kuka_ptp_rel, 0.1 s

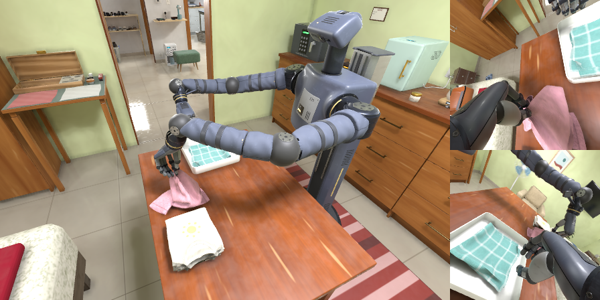R joints 74 29 -57 56 112 -92 -75, 607 -147 128, -5 19 -98, -20 96 20, 22, tips 15 28 124, 21 65 125, 4 65 125, -12 66 122, -28 68 109. L joints 90 21 -85 55 87 -69 -14, 698 127 124, -7 24 -97, -68 70 22, 0, tips 15 -41 124, 22 -52 126, 3 -45 125, -13 -47 122, -27 -49 109. Torso joints 570. Base. Camera 645 762 679, -17 -78 -60, -98 22 0

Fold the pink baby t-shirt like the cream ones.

R: PTP_REL {A1 0.00, A2 -0.02, A3 0.00, A4 -0.10, A5 0.01, A6 -0.03, A7 -0.07}
R: GRIP(22.1)
L: PTP_REL {A1 0.35, A2 1.16, A3 0.72, A4 1.79, A5 -0.12, A6 0.44, A7 1.84}
